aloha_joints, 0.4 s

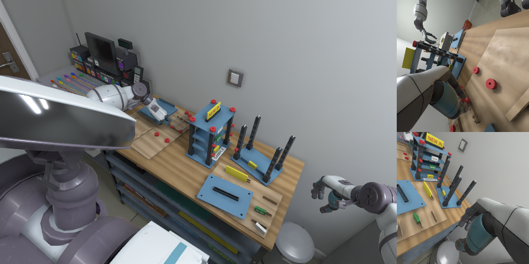R joints 127 88 -116 109 94 -46 -9, 610 -489 197, 0 1 -100, 89 46 1, 33, tips 22 31 154, 33 84 155, 9 84 154. L joints 72 56 -59 78 113 -61 -112, 787 353 70, 51 -14 -85, 27 96 0, 0, tips 21 -43 153, 24 -72 155, 9 -56 79. Torso joints 512. Base. Camera 16 -265 890, 66 34 -67, 50 -86 5
[1.263, 0.976, -1.036, 1.363, 1.980, -1.056, -1.952, 0.00, 0.021, -0.043, 0.153, 0.024, -0.072, 0.155, 0.009, -0.056, 0.079, 2.220, 1.539, -2.025, 1.911, 1.640, -0.804, -0.155, 0.28, 0.022, 0.031, 0.154, 0.033, 0.084, 0.155, 0.009, 0.084, 0.154, 0.512, 0.000, 0.000, 0.000]

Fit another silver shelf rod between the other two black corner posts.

[1.270, 0.986, -1.045, 1.385, 1.981, -1.050, -1.935, 0.00, 0.024, -0.066, 0.145, 0.028, -0.050, 0.146, 0.009, -0.056, 0.079, 2.219, 1.538, -2.026, 1.910, 1.640, -0.802, -0.155, 0.28, 0.021, 0.031, 0.154, 0.033, 0.084, 0.155, 0.009, 0.085, 0.154, 0.513, 0.000, 0.000, 0.000]
